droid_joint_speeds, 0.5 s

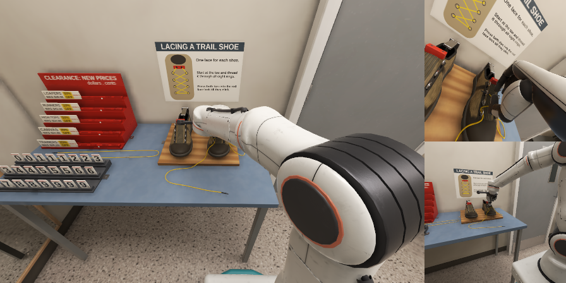R joints -23 6 110 -83 41 79, 701 141 115, 36 -12 -92, 89 -23 38, 1, tips 25 50 153, 26 84 155, 9 62 103, -14 57 92, -30 56 83. Torso joints 309. Base. Camera 27 158 587, 78 1 -63, 2 -100 0

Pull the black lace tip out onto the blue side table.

[0.00, 0.00, 0.00, 0.00, 0.00, 0.00, 0.98, -0.001, -0.011, 0.006, -0.001, 0.010, 0.007, 0.000, -0.001, 0.011, 0.000, -0.001, 0.008, 0.001, 0.000, 0.008, 0.000, 0.000, 0.000, 0.000]
